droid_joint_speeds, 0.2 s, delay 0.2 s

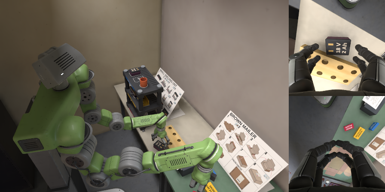R joints 15 20 91 5 67 -156 11, 558 -325 1160, 0 0 -100, 76 65 0, 0, tips 18 -8 146, 18 5 146, -18 6 146, -18 -7 146. L joints 3 3 35 50 146 105 91, 526 224 797, 0 0 -100, -61 80 0, 94, tips 19 55 146, 18 -55 147, -18 -55 147, -18 55 146. Torso joints 792. Base. Camera 265 -721 2022, 12 77 -62, 98 -18 -3

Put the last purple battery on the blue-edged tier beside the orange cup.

[0.00, 0.00, 0.00, 0.00, 0.00, 0.00, 0.00, 1.00, 0.000, 0.000, 0.000, 0.000, 0.000, 0.000, 0.000, 0.000, 0.000, 0.000, 0.000, 0.000, 0.01, 0.07, -0.17, -0.07, 0.10, -0.22, 0.09, 0.25, 0.000, 0.000, 0.000, 0.000, 0.000, 0.000, 0.000, 0.000, 0.000, 0.000, 0.000, 0.000, 0.000, 0.000, 0.000, 0.00]
